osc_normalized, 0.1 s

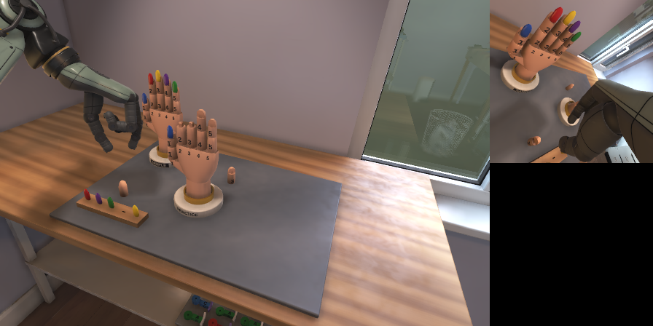R 625 54 908, -17 -17 -97, 69 -73 1, 15, tips 20 32 148, 21 80 150, 8 53 89, -13 48 79. Base. Camera 220 -391 1206, 80 32 -52, 40 -91 6

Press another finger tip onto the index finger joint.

[-0.008, 0.018, -0.115, 0.014, -0.017, -0.114, 0.73, 0.000, 0.000, 0.000, 0.000, 0.000, 0.000, 0.000, 0.000, 0.000, 0.000, 0.000, 0.000, 0.000, 0.000, 0.000]
